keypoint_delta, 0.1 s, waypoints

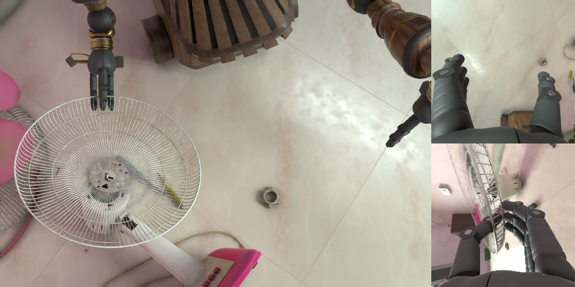R -272 1544 656, 4 27 -96, -21 94 26, 0, tips 0 -10 144, 23 7 146, 0 7 147, -23 8 146. L 502 1326 499, 3 98 -18, -94 -4 -34, 126, tips 0 76 145, 23 -74 147, 0 -74 147, -23 -74 147. Camera 1709, 2 94 33, 100 -2 0

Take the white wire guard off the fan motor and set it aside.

R502487506501488498500497499t500526484i500483492m500483492r500482492 L500500499500500501500500502
